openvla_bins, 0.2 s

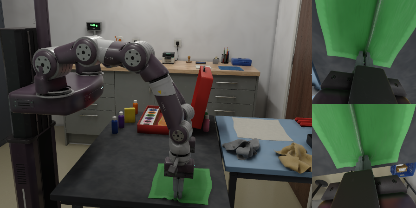R 74 302 1012, -2 96 29, 99 6 -12, 5. L 104 250 1197, -1 96 27, -99 -4 12, 9. Base. Camera 586, 1 -96 -28

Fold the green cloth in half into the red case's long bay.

128 116 124 127 128 128 0 128 115 124 128 128 127 18 128 128 128
